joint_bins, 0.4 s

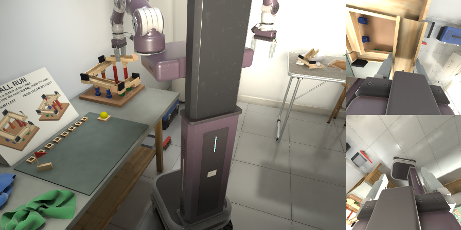R joints 84 11 21 133 -1 15 -14, 89 -435 306, 0 0 -100, -93 -36 0, 94. L joints 2 68 11 48 -1 53 43, 609 210 209, 0 1 -100, 71 -71 0, 55. Torso joints 807. Base. Camera -884 481 690, 79 -33 -52, -39 -92 0

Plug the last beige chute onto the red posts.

128 128 128 128 128 128 128 255 128 132 128 126 128 126 128 123 128 128 128 128
